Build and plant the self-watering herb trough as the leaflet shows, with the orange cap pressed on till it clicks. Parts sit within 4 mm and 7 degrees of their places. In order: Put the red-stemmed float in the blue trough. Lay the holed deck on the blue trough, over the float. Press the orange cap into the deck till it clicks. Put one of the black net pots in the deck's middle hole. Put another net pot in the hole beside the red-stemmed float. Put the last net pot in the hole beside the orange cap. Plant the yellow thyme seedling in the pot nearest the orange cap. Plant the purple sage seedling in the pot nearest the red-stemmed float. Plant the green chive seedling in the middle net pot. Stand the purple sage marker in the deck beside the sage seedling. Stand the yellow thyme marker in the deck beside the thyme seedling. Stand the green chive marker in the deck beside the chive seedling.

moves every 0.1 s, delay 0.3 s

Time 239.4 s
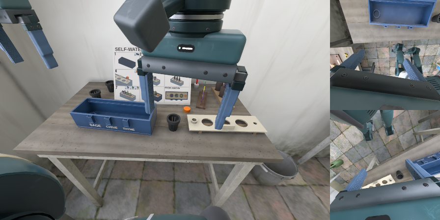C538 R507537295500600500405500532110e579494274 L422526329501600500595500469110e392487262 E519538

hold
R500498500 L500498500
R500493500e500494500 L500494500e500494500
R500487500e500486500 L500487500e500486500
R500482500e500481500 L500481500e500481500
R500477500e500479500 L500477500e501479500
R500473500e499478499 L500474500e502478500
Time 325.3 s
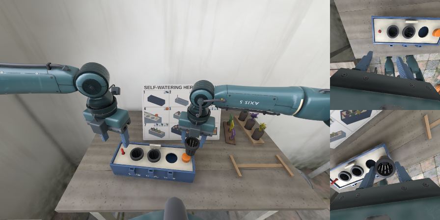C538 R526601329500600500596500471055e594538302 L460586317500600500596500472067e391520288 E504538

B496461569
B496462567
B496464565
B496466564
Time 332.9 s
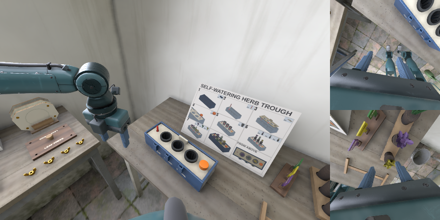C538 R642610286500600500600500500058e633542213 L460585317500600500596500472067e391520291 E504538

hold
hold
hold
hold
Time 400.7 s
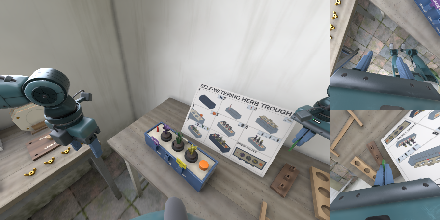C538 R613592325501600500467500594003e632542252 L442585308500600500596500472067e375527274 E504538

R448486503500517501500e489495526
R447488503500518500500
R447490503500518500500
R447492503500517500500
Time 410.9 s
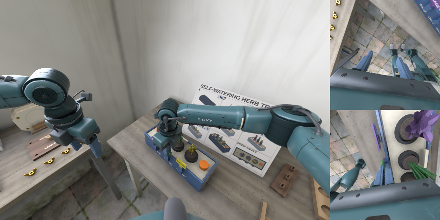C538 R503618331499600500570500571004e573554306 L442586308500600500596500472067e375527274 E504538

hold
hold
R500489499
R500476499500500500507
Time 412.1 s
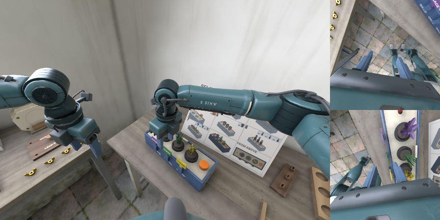C538 R500598329499600500570501571053e572544307 L442586308500600500596500472067e375527274 E504538

R493478493
R493481493
R495487495
R497493496
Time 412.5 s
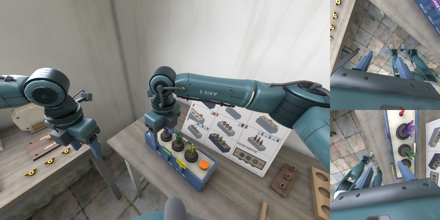C538 R498588326499600500570500571070e570539308 L442586308500600500596500472067e375527274 E504538

R498498498
hold
hold
hold
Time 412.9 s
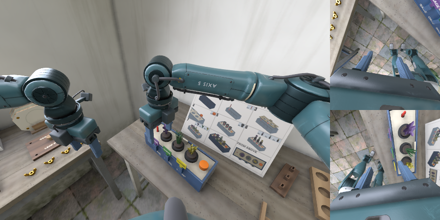C538 R496583324499600500570500571070e569537308 L442586308500600500596500472067e375527274 E504538

hold
hold
hold
hold
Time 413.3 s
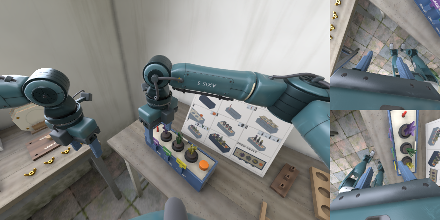C538 R496583324499600500570500571070e569537308 L442586308500600500596500472067e375527274 E504538

hold
hold
hold
hold
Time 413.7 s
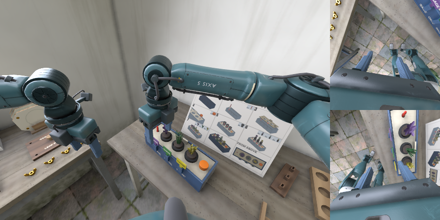C538 R496583324499600500570500571070e569537308 L442586308500600500596500472067e375527274 E504538

done
